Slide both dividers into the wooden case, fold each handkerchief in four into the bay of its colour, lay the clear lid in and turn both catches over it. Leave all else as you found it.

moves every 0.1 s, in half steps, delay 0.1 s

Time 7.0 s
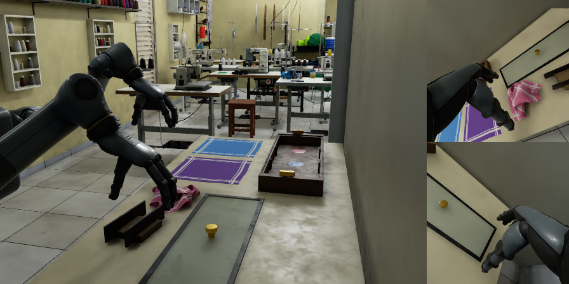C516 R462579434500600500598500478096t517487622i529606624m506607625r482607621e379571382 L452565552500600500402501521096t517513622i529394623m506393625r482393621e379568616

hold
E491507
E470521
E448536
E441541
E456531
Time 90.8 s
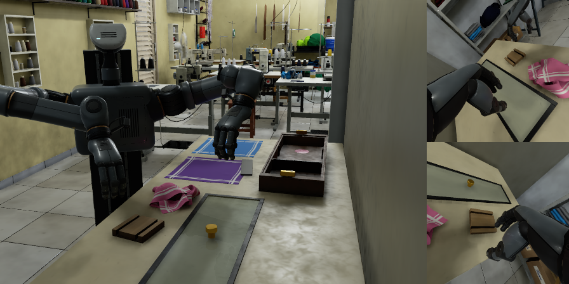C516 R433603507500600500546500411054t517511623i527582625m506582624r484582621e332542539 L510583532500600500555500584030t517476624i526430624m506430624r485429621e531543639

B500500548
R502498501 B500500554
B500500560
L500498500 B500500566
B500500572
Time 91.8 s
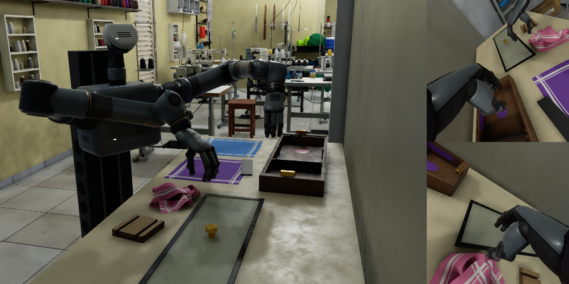C516 R495603540500600500583500445054t517511623i527582625m506582624r484582621e391542517 L551583599500600500507500600030t517476624i526430624m506430624r485429621e516543702

B500500579
B500500576
B500500572
R497500499 B500500568
B500500562
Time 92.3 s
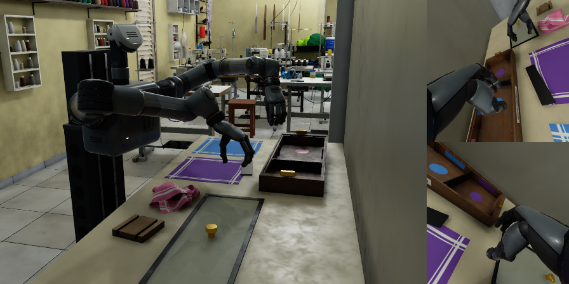C516 R520603570500600500596500470054t517511623i527582625m506582624r484582621e427542519 L556583642500600500479500598030t517476624i526430624m506430624r485429621e494543731

B500500554
B500500546
R498498496 L498500496 B500500538
B500500529
R499500498 B500500520
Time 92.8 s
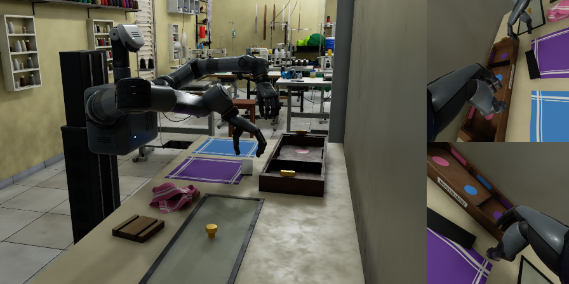C516 R530602590500600499599500487054t517511623i527582625m506582624r484582621e447542524 L554583668500600500463500593030t517476624i526430624m506430624r485429621e478543745

L501498497 B500500511
R499500496 L501498496
hold
hold
hold
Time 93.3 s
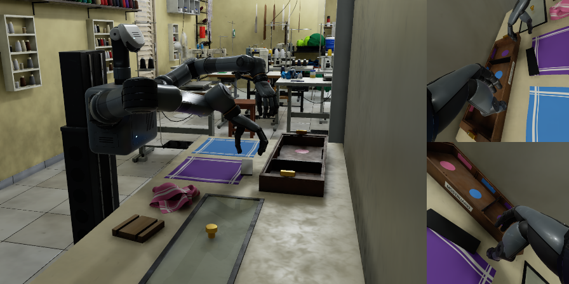C516 R531602592500600500599500489054t517511623i527582625m506582624r484582621e449542525 L553583670500600500461500592030t517476624i526430624m506430624r485429621e476543747

hold
R497524518
R495548533
R496556537
R497556532502502499500
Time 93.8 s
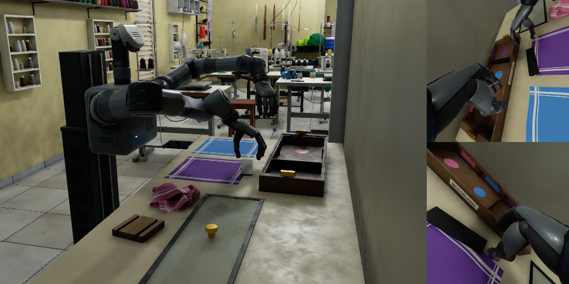C516 R530611598500600499599500489054t517511623i527582625m506582624r484582621e453546527 L554583670500600500461500592030t517476624i526430624m506430624r485429621e476543747

R497552520
R498544507
R500526500
hold
hold
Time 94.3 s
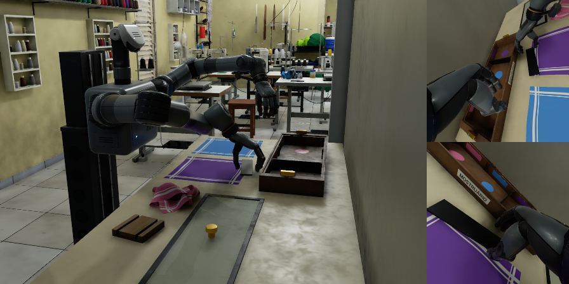C516 R530620600500600500599500488054t517511623i527582625m506582624r484582621e456552528 L554583670500600500461500592030t517476624i526430624m506430624r485429621e476543747

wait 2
R498500501
R498506501
R498510501
R500510500
R500506500
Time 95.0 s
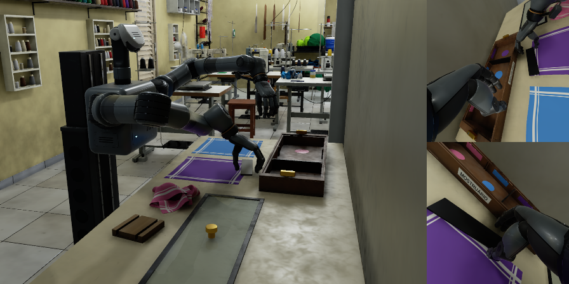C516 R530622600500600500599500488054t517511623i527582625m506582624r484582621e456553528 L554583670500600500461500592030t517476624i526430624m506430624r485429621e476543747

R500504500
hold
R500502500
R500504500
R500504500
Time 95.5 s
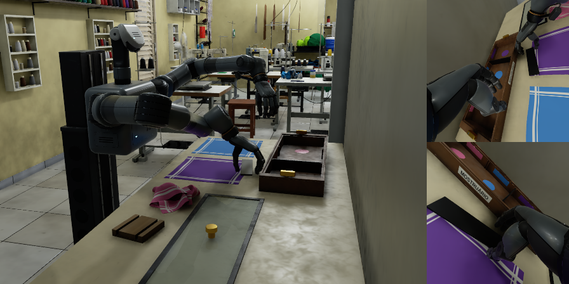C516 R530623600500600500599500488054t517511623i527582625m506582624r484582621e457553528 L554583670500600500461500592030t517476624i526430624m506430624r485429621e476543747

R500502500
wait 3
R500502500
R500504500
R500504500
hold
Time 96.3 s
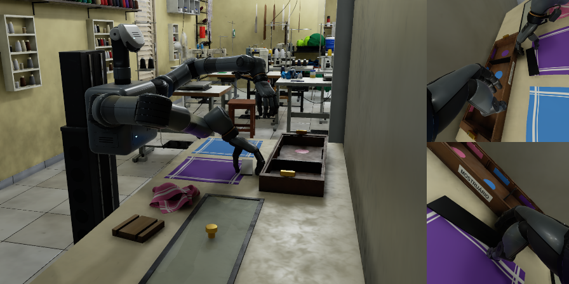C516 R530624600500600500599500488054t517511623i527582625m506582624r484582621e457554528 L554583670500600500461500592030t517476624i526430624m506430624r485429621e476543747

R498502501
hold
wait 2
Rt500503500i500497500m500497500r500497500
Rt500508500i499492500m500492500r501492500
Rt500504500i500495500m500495500r501494500
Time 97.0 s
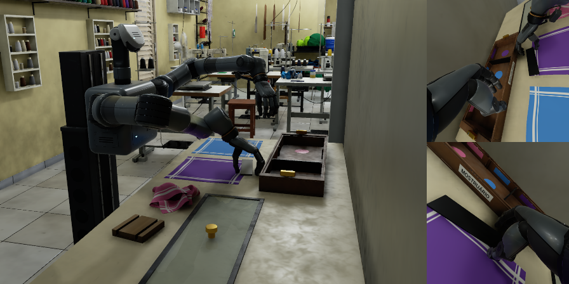C516 R530624600500600500599500488051t517513623i527580625m506580624r484581621e457554528 L553583670500600500461500592030t517476624i526430624m506430624r485429621e476543747

Rt500506500m500499500r500495500
Rt500501500i500498500m500498500
Rt500504500i500495500m500495500r500495500
Rt500504500
Rt500505500i500496500m500496500
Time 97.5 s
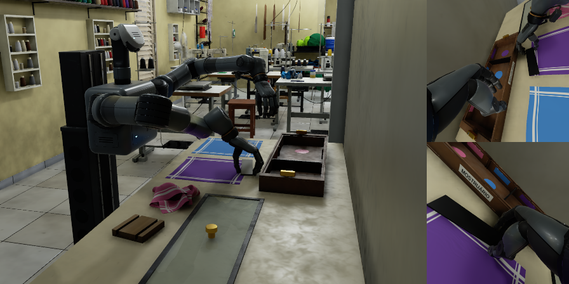C516 R530624600500600500599500488040t517517624i526573625m506573624r485573621e457554528 L553583670500600500461500592030t517476624i526430624m506430624r485429621e476543747

Rt501506500m500499500r500496500
Rt501508499i500496499m500498499r500496500
Rt501508499i500496499r500496500
R502504499
Ri500497500m500498500
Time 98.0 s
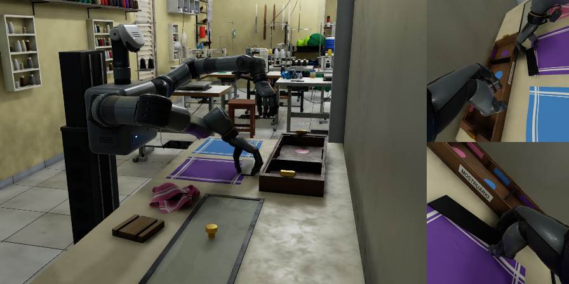C516 R530624600500600500599500488035t517519624i526571624m506572624r486567621e457554528 L553583670500600500461500592030t517476624i526430624m506430624r485429621e476543747

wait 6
R499502498
hold
R500504500
hold
hold
Rr500499500
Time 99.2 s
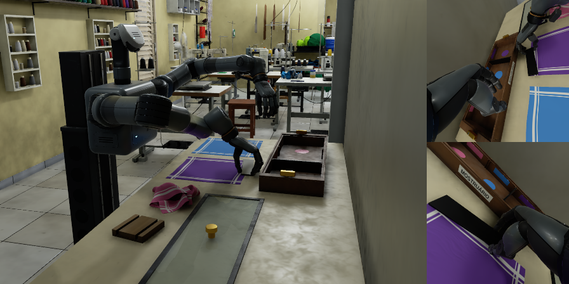C516 R530624600501600500599499488036t517519624i526571625m506571624r486566621e457554528 L553583670500600500461500592030t517476624i526430624m506430624r485429621e476543747

Rt500502500i500499500m500499500
Rt500499500i500501500m500501500r500501500
Rt500499500i500502500m500502500r500502500
Rt500498500i500502500m500503500r500503500
Rt500497500i500503500m500503500r500504500
Rt500494500i501508500m500506500r499507500
Rt500492500i501510500m500506500r499511500
Ri501507500r499510500
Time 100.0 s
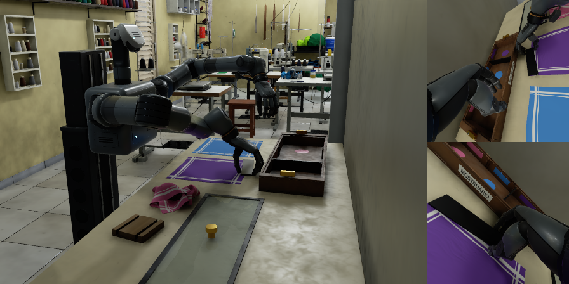C516 R530624600500600500599500488048t517514624i526579625m506578624r485574621e457554528 L554583670500600500461500592030t517476624i526430624m506430624r485429621e476543747

Ri500502500
Ri500499500
hold
Rt500499500
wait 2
R500502500499500504500t500500499
R500502500501500510500t500501500
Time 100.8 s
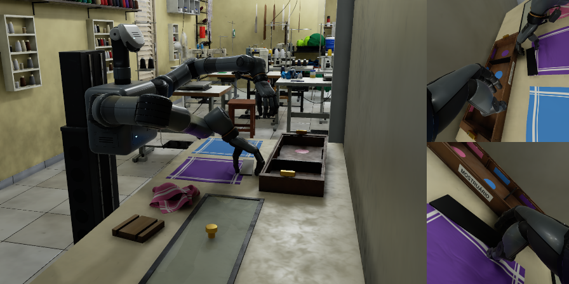C516 R530624600499600500599501488052t517511623i527581625m506580624r484581621e457554529 L553583670500600500461500592030t517476624i526430624m506430624r485429621e476543747

R502502499501498510500
R502504499500498508500
R500504500500500506500t500501500
hold
R500506500501500502500
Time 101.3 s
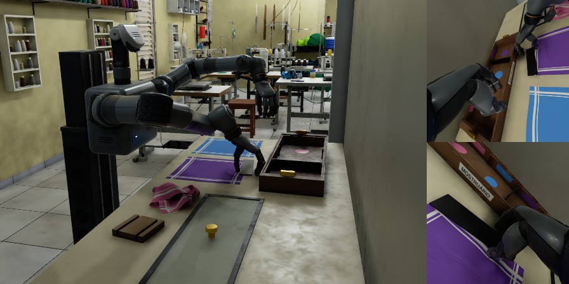C516 R530623600493600501599507488052t517512623i527581625m506580624r484581621e458553530 L553583670500600500461500592030t517476624i526430624m506430624r485429621e476543747

hold
hold
hold
R498504501
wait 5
Rt500506500i499494500m500495500r501494500
Rt500511500i499489500m500489500r501489500
Rt500503500i500498500m500500501r500495499
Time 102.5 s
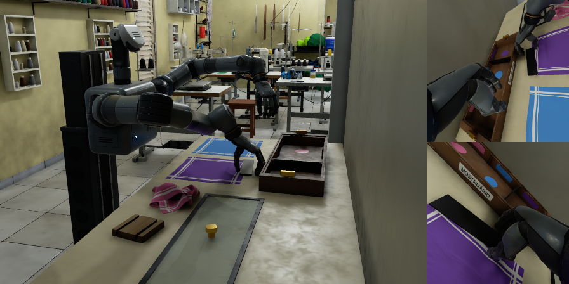C516 R530623600493600501599507488046t517515623i526579625m506577624r485577622e458553530 L553583670500600500461500592030t517476624i526430624m506430624r485429621e476543747

Rt500508499i500495499m500499500r500496499
Rt500505499r500498500
Rm500498500r500497500
Rt501504500i500497500m500498500r500497500
Ri500496500m500497500
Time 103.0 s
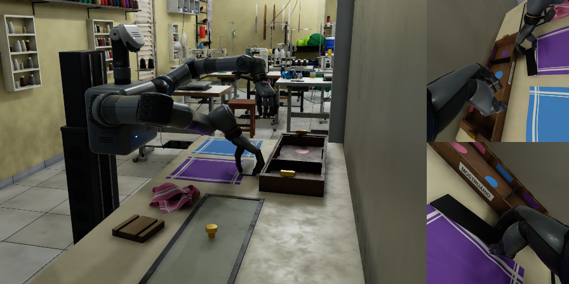C516 R530623600493600501599507489035t517522623i526573624m506574625r485569621e458553530 L553583670500600500461500592030t517476624i526430624m506430624r485429621e476543747

Rt501504500
Rt500505500i500496500r500499500
Rt500505499m500497499r500498500
Rt500506499i500495499
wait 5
R500500500t501503499i500498500m500499500r500501500
R500496500t500497500i500502500m500503500r500506501
R498488501t500490501i501508501m500507501r499511500
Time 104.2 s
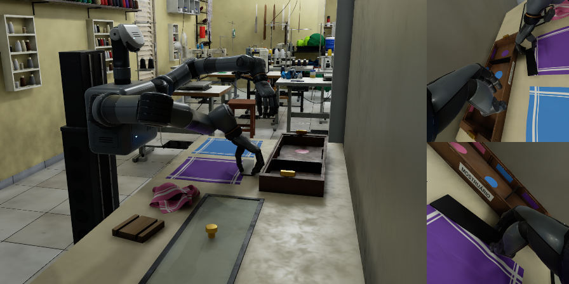C516 R530623600492600501599508489029t517526623i526571624m506572624r485569621e458553530 L554583670500600500461500592030t517476624i526430624m506430624r485429621e476543747

R499480502t500488501i501509501m500508501r499511500
R500478513499500498500
R500484527499500496500
R501492544500502494500
R499496552500502492500r500501500
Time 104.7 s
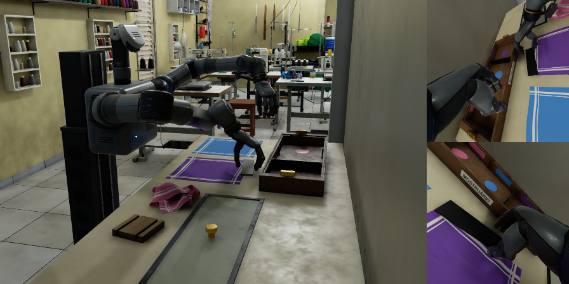C516 R530619605494600500599506488049t517514624i527580625m506580625r484580621e460552532 L553583670500600500461500592030t517476624i526430624m506430624r485429621e476543747

R498498551498500492500
R501498544498500494500e526500530
R501500525e513494515
R500500506501500498500e504500505
hold
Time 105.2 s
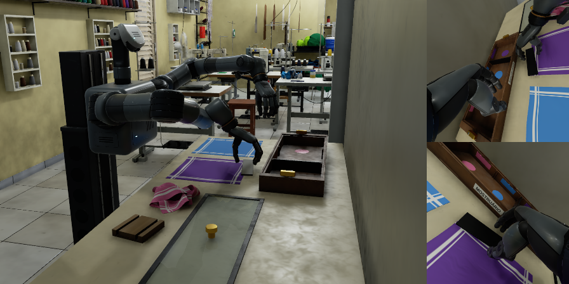C516 R531619615499600500599501487049t517514624i527580625m506580625r484580621e466552538 L554583670500600500461500592030t517476624i526430624m506430624r485429621e476543747

hold
hold
hold
Rt500499500i500502500m500500499
Rt500493501i501508501m500490495r501494498
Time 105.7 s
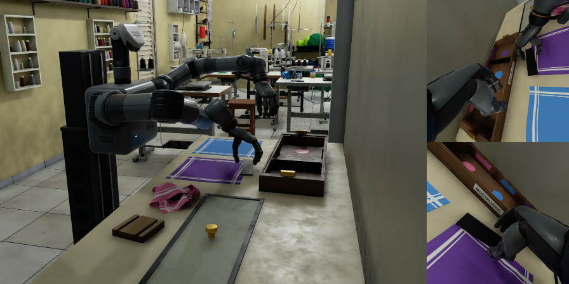C516 R531619615500600500599500488049t517514624i527580625m506580625r484580621e465552538 L554583670500600500461500592030t517476624i526430624m506430624r485429621e476542747

Rt500484501i502517501m500474481r502478489
Rt500478499i502520499m500468463r503462466
Rt500481497i501516497m500477459r502470457
Ri501509498m500490472r501485460
hold
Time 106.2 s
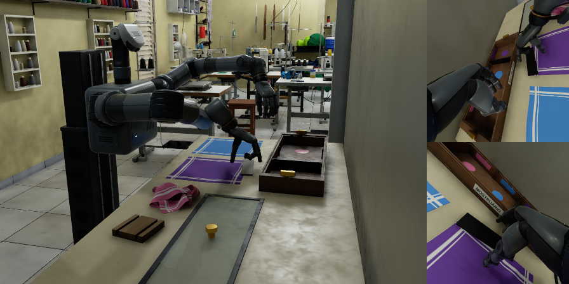C516 R530619615500600500599500488067t517490623i529603624m506545583r487542581e465552538 L554583670500600500461500592030t517476624i526430624m506430624r485429621e476542747

Rm500499496
Rm500500498
Rt500507502i499494502
Rt500514502i499489501
Rt500517498i499490501
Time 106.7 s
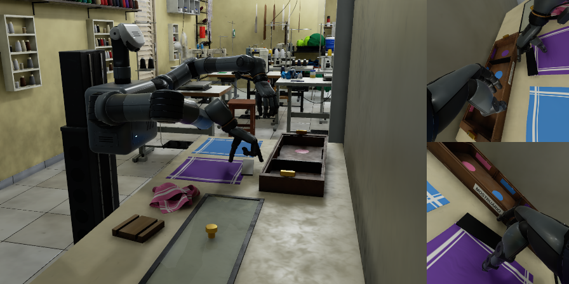C516 R530619615500600500599500488056t517497624i528596626m506544575r487540567e465552538 L554583670500600500461500592030t517476624i526430624m506430624r485429621e476542747

Rt500513494i499489498
Rt500511488i499490492
Rt500508489i499488487
Rt500504493i499491486
Rt501503495i500496493
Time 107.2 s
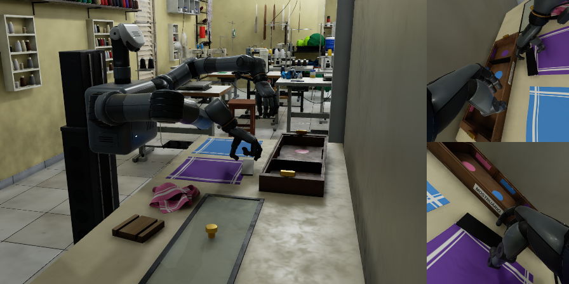C516 R530619615500600500599500488033t517513611i527580612m506544575r487540567e465552538 L554583670500600500461500592030t517476624i526430624m506430624r485429621e476542747

Rt500502499i500500501
Rt501506498i500497501m500500498r500500498
Rt500501499i500499498m500500499r500500499
Rm500500501
Rm500500501r500500501
hold
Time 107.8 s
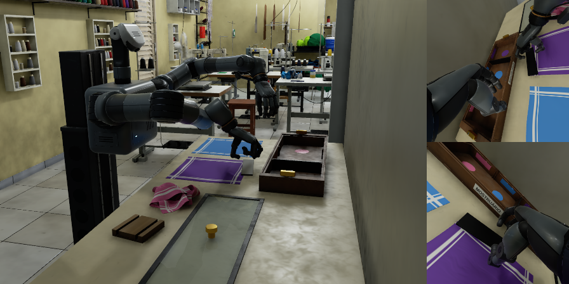C516 R530619615500600500599500488029t517515608i527578609m506544575r487540567e465552538 L554583670500600500461500592030t517476624i526430624m506430624r485429621e476542747

Rt500499500
R500500500
R502506499500504500500
R504512501500510500500
R504514501500514500500
R504514501500514500500
R504516501500512500500
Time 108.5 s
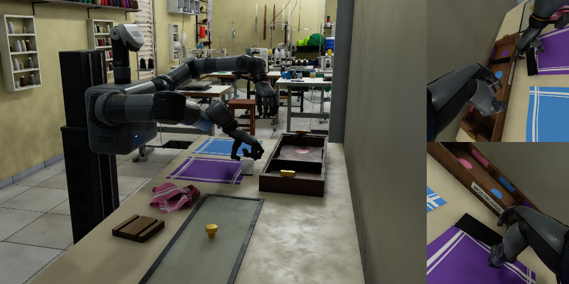C516 R531621615500600500598500479030t517515608i527578609m506544575r487540567e467554540 L554583670500600500461500592030t517476624i526430624m506430624r485429621e476542747

R506520498500512500500
R504522499
R500522500
R498516501
hold
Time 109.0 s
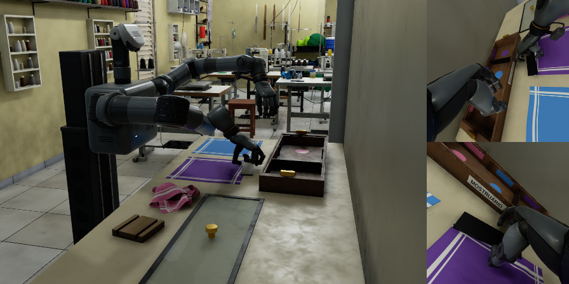C516 R532627615500600500596500474030t517515608i527578609m506544575r487540567e469557541 L554583670500600500461500592030t517476624i526430624m506430624r485429621e476542747

R500500500
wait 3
R500500500
R500502500
hold
R500502500
R500504500
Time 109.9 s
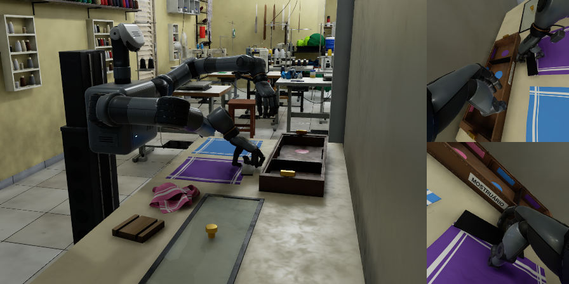C516 R532627615500600500596500474030t517515608i527578609m506544575r487540567e469558542 L554583670500600500461500592030t517476624i526430624m506430624r485429621e476542747

hold
R500502500
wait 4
R500502500
hold
R498504501
hold
hold
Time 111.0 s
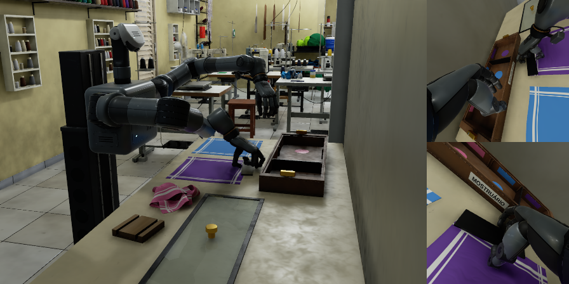C516 R532628615500600500596500474030t517515608i527578609m506544575r487540567e469558542 L553583670500600500461500592030t517476624i526430624m506430624r485429621e476542747

hold
R499502498t500504500i500495500
Rt500505500
Ri500495500
R500502500t500504500i500495500
Rt500500499i500498500
Rt500503499i499496498m500500497r500500497
